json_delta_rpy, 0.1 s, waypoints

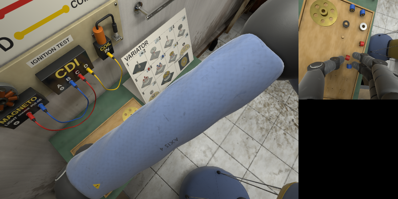R 728 160 71, -11 -24 -97, -99 -9 14, 20, tips 0 -22 176, 15 21 178, -15 21 178. Base. Camera 643 141 750, 22 -32 -92, -77 -64 4

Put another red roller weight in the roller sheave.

{"arm": {"position": {"x": -1.6, "y": -5.2, "z": -25.7}, "rotation": {"roll": -0.2, "pitch": 0.2, "yaw": -0.5}, "thumb": {"thumb_x": 0.0, "thumb_y": -0.5, "thumb_z": 0.2}, "index": {"index_x": 0.0, "index_y": -0.2, "index_z": 0.2}, "middle": {"middle_x": 0.0, "middle_y": 0.6, "middle_z": 0.2}}, "base": {"forward": -0.2, "left": -0.2, "turn_left": 0.0}}
